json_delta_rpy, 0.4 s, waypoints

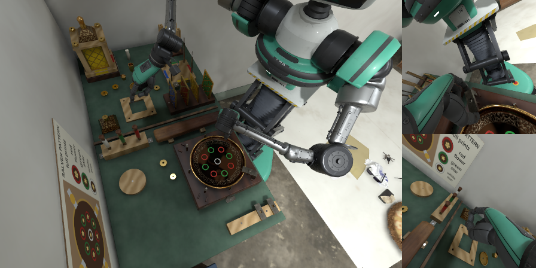R 499 -295 191, -1 -1 -100, 93 -37 0, 0, tips 33 78 95, 28 110 121, 5 40 64, -10 37 58, -22 37 54. L 332 -2 99, 2 2 -100, 91 41 2, 35, tips 15 -11 124, 16 -79 126, 6 -45 63, -10 -43 56, -22 -42 51. Base. Camera 755 188 805, -40 -31 -86, -71 70 8

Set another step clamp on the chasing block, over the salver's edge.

{"right": {"position": {"x": 0.1, "y": 0.0, "z": -0.1}, "rotation": {"roll": -0.2, "pitch": -0.2, "yaw": 0.0}, "thumb": {"thumb_x": -0.1, "thumb_y": -0.5, "thumb_z": 0.6}, "index": {"index_x": 0.4, "index_y": 0.0, "index_z": 0.0}, "middle": {"middle_x": 0.0, "middle_y": -0.3, "middle_z": -0.4}, "ring": {"ring_x": -0.1, "ring_y": 0.0, "ring_z": -0.1}, "little": {"little_x": 0.2, "little_y": 0.3, "little_z": 0.4}}, "left": {"position": {"x": -0.1, "y": 0.2, "z": -13.3}, "rotation": {"roll": -0.3, "pitch": 0.1, "yaw": 0.0}, "grip": 0.21, "thumb": {"thumb_x": 1.3, "thumb_y": -19.7, "thumb_z": -2.2}, "index": {"index_x": 1.1, "index_y": 18.2, "index_z": -3.2}, "middle": {"middle_x": 0.0, "middle_y": 0.0, "middle_z": 0.4}, "ring": {"ring_x": -0.3, "ring_y": 0.1, "ring_z": 0.1}, "little": {"little_x": 0.4, "little_y": 0.0, "little_z": 0.0}}, "base": {"forward": -0.2, "left": 0.2, "turn_left": 0.0}}
